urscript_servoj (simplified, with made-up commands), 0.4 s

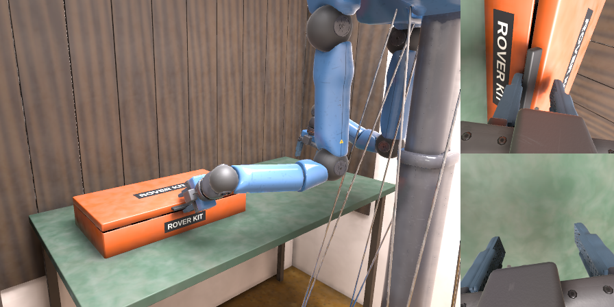R joints -1 -5 119 0 -100 -89, 446 -208 112, 24 0 -97, 97 0 24, 94. L joints 70 -12 106 55 -76 15, 367 479 101, 84 -1 -54, 54 0 84, 38. Torso joints 735. Base. Camera -462 990 492, 75 -62 -24, -64 -77 1
right: servoj([-0.0215, -0.0839, 2.0699, -0.0037, -1.7441, -1.5509])
right: rq_move(0)
left: servoj([1.2147, -0.2028, 1.8429, 0.9578, -1.3197, 0.2568])
left: rq_move(151)
set_torso([0.735])
set_base([0.000, 0.000, 0.0000])

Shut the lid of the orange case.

left: servoj([1.2206, -0.2034, 1.8034, 0.9737, -1.2994, 0.2159])
left: rq_move(152)
set_base([0.000, 0.000, -0.0004])
